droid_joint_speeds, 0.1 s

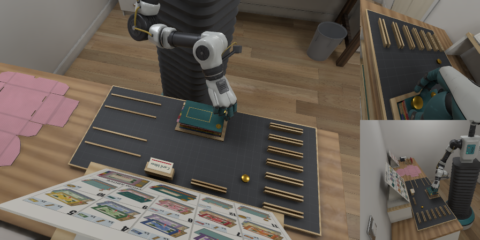R joints -8 26 115 7 -72 31, 401 -365 73, 0 -1 -100, 94 -34 0, 32, tips 15 23 124, 24 71 125, 7 70 125, -10 40 66, -21 39 59. Torso joints 428. Base. Camera 600 -789 725, -37 38 -85, 75 66 -3

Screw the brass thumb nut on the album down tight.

[0.02, -0.01, 0.01, 0.04, -0.01, -0.11, 0.77, 0.000, 0.000, 0.000, 0.000, 0.000, 0.000, 0.000, 0.000, 0.000, 0.000, 0.000, 0.000, 0.000, 0.000, 0.000, 0.000, 0.000, 0.000, 0.00]
